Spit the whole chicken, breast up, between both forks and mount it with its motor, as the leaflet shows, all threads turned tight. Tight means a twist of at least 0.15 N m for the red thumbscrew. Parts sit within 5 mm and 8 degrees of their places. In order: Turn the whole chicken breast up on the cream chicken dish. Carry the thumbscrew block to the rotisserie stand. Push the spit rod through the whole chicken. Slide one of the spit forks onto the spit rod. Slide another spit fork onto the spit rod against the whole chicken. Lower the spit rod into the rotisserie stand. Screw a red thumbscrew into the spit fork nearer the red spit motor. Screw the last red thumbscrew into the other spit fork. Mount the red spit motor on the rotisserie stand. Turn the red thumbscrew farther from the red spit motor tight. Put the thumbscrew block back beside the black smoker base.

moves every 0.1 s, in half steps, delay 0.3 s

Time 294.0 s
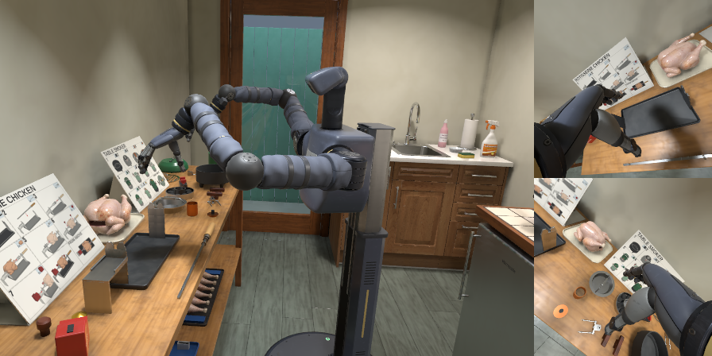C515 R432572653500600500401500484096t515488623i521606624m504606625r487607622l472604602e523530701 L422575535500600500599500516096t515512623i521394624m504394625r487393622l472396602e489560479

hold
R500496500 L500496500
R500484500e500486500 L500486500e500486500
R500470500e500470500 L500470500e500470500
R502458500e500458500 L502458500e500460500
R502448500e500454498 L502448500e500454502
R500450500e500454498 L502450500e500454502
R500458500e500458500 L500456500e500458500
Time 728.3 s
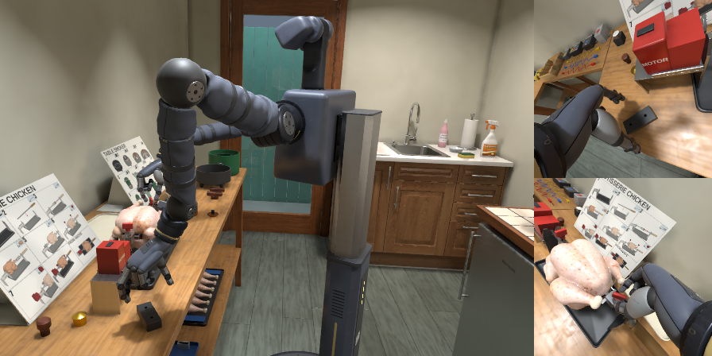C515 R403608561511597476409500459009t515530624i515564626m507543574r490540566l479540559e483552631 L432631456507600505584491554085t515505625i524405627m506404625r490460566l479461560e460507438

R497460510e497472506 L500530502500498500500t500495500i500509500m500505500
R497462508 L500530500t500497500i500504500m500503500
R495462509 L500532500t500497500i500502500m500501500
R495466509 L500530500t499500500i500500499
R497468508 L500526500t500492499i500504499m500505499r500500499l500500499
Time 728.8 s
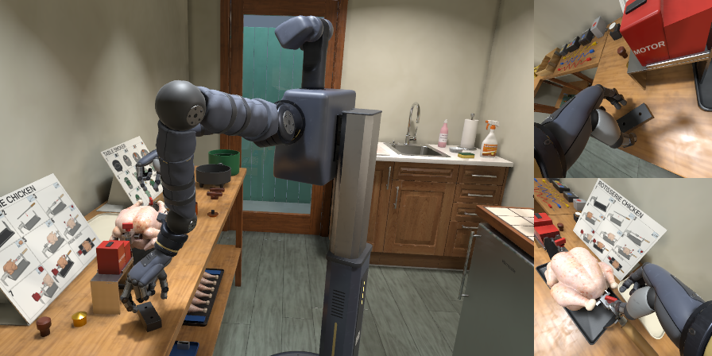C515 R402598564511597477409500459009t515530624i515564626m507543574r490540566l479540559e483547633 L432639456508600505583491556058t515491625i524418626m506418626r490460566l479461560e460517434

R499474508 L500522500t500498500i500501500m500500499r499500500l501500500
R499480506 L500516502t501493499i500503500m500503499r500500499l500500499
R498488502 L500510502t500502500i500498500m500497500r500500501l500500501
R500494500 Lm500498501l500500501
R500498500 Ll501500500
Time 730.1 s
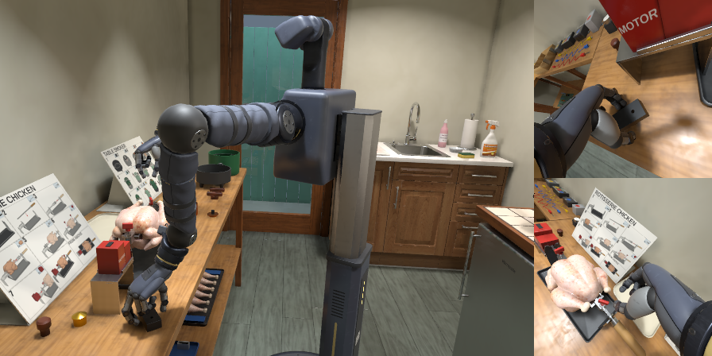C515 R401588566511597476409500459009t515530624i515564626m507543574r490540566l479540559e482542635 L432648456507600505583491556054t515488624i524419625m506418626r490460566l479461560e461527431

Lt500496500i500504500m500504500
Li500504500m500505500
Lt500496500i500504500m500504500
Lt500496500i500504500m500501500
L502500500t500496500i500499500m500499500
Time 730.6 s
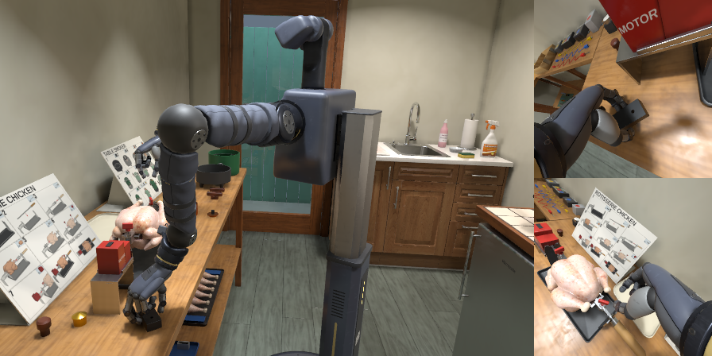C515 R401588566511597476409500459009t515530624i515564626m507543574r490540566l479540559e482542635 L432648456507600505583491556040t515481624i524426625m506426625r490460566l479461560e461527431

Lt500495499i500502500m500503499r500500499
Lt501480495i499510498m500511497r500500497l500500498
Lt503467488i498519495m500518494l500500497
Lt504463485i498520494m499519493r500500497
Lt504461484i498521494m499519493r500500497l501500497
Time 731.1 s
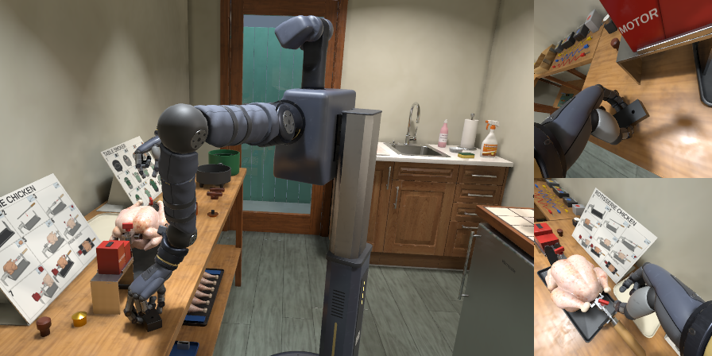C515 R401588566511597476409500459009t515530624i515564626m507543574r490540566l479540559e482542635 L432648456507600505583491556034t515477624i524428625m506427625r490460566l479461560e461527431

Lr500500497
Li497520494r500500497l501499498
Lr500500497l500500498
hold
Lt505461483r500499497l500500498
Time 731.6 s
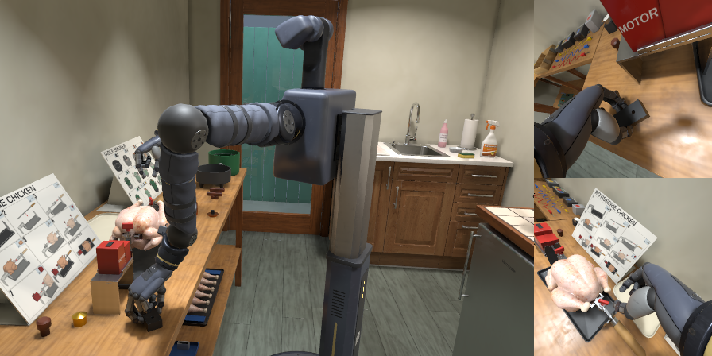C515 R401588566511597476409500459009t515530624i515564626m507543574r490540566l479540559e482542635 L432648456507600505583491556030t515475624i524431625m506430625r490460561l479461555e461527431

Le508502495
hold
Lr499499499l500499499e513508493
hold
Le510506495
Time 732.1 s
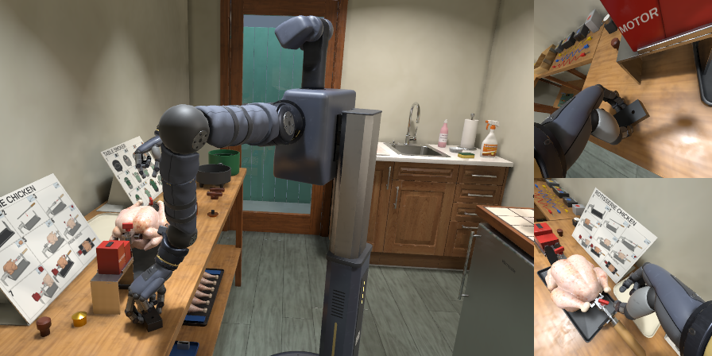C515 R401589566511597476409500459009t515530624i515564626m507543574r490540566l479540559e482542635 L432648456507600505583491556030t515475624i523430625m506430625r491459557l479460552e462528431

Lr500498499l500499499
Le513506493
L500500500
Le510508495
hold
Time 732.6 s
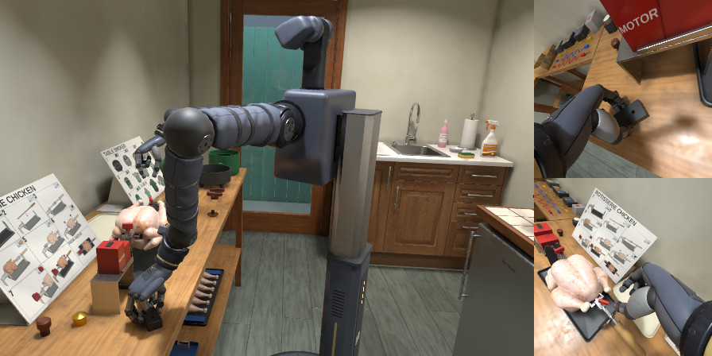C515 R401588566511597476409500459009t515530624i515564626m507543574r490540566l479540559e482542635 L432648456507600505583491556030t516475624i523430625m506430625r490458556l478459551e465529430

Le508504495
hold
Le511506493
hold
Le511508493
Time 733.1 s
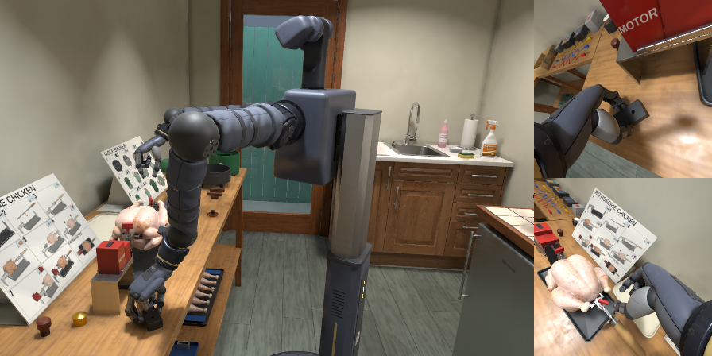C515 R401588566511597476409500459009t515530624i515564626m507543574r490540566l479540559e482542635 L432648456507600505583491556030t516475624i523430625m506430625r490457556l478458551e467530428

hold
Re500500498 Le512506495
hold
Re500500498 Le514508495
hold
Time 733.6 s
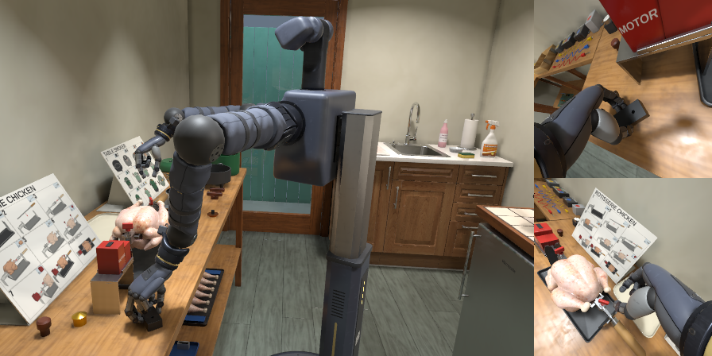C515 R401588566511597476409500459009t515530624i515564626m507543574r490540566l479540559e482542635 L432648456507600505583491556030t516475624i523430625m506430625r490457556l478458551e470532427

Re500498500 Le517510494
Lt503462484e519510492
Re500500500 Le521512492
R505498506 L500492500
R519500526502504500500 L500468500
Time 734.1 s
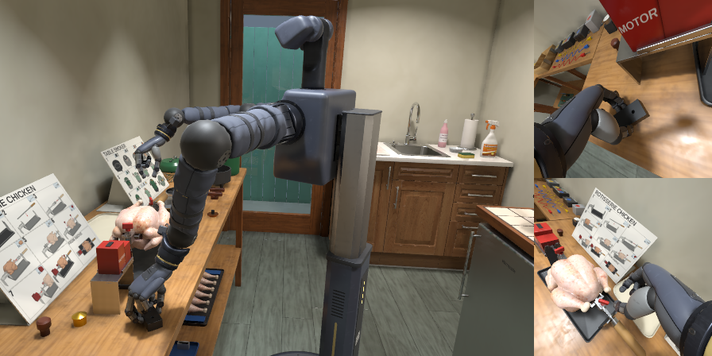C515 R401589566511597477409500459009t515530624i515564626m507543574r490540566l479540559e482542635 L432648456507600505583491556030t516475624i523430625m506430625r490457556l478458551e473534425

R533500549504510500500 L500440500
R545496568504512502500e537482571 L502410502
R554498575504512502500e544478574 L502394504
R556498577504514500500 L500392504
R552500575506514499500 L495396509
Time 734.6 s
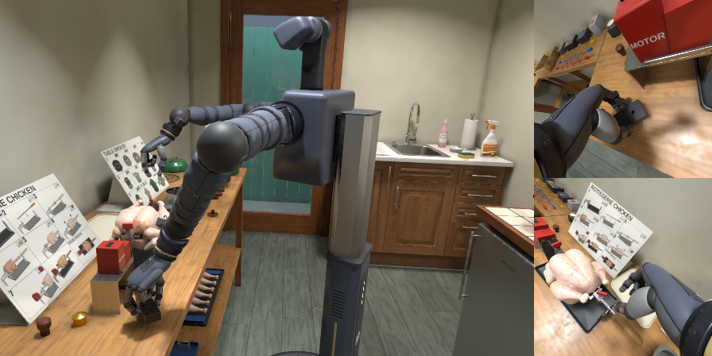C515 R405589573510597478407501464009t515530624i515564626m507543574r490540566l479540559e486541641 L431639455508600505583491556030t515475624i523430625m506430625r490457556l478458551e482533422

R550500573506514499500 L488398515500498500500
R550500573506514499500 L482400522
R550500575504512500500e558486552 L479404530500498500500e510494499
R552500575504512500500 L472408539500496500500
R552498575506514499500 L463420552500496500500
